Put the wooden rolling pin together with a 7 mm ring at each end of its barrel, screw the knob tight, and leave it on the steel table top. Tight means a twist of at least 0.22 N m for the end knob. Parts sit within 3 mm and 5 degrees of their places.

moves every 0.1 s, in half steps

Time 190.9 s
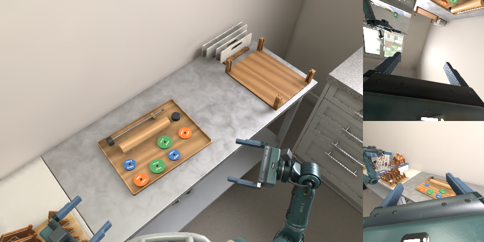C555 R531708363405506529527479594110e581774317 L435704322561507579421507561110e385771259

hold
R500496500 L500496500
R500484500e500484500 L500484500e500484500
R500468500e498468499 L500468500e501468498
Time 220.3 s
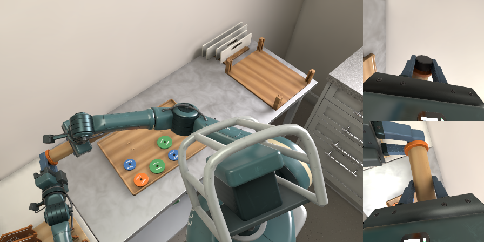C555 R400725386456587524453455576044e495694390 L379729378461507592475403496039e428745260

R500500500500502500514
hold
hold
R501500498500500500500
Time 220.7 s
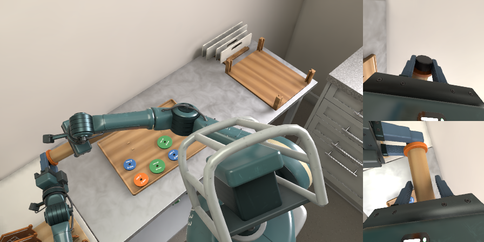C555 R400725386456587524453455576058e495694390 L380729378461507592476403497039e428745260

R504496497500500500511
R513478493
R527456487
R551442475497506501500
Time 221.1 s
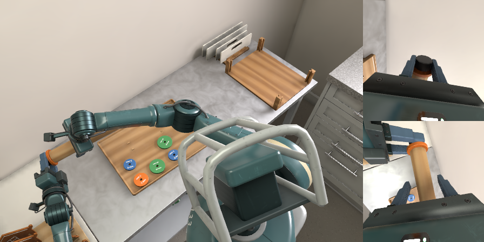C555 R404718384456587524454456577069e496692391 L379729378461507592476403497039e428745260

R573446464492512503500e524500535 Le501500498
R590484457487522502500e532526542
R599530457482532504500e537552542
R595568473478538504500e541576537
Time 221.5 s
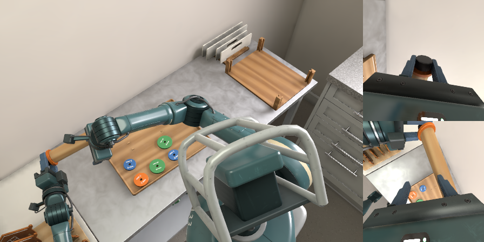C555 R423718375457587522470463588069e503697400 L379729378461507592476403497039e428745260

R582590493475540505500
R572606508475542505500
R563610517476544503500
R561612521476542503500
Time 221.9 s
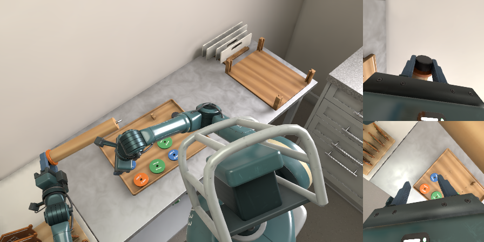C555 R438740377460590519501480598069e515715407 L380729378461507592476403497039e428745260

R560610520478540504500
R558604519478540504500
R553598519478538504500
R542576515482530504500
